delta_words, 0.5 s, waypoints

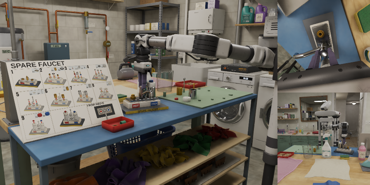R 20 226 1231, 0 100 0, -42 0 91, 27. Base. Camera 1208, 0 21 98, 100 -1 0

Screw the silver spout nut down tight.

R down 1 cw 17 close 27 B500500500
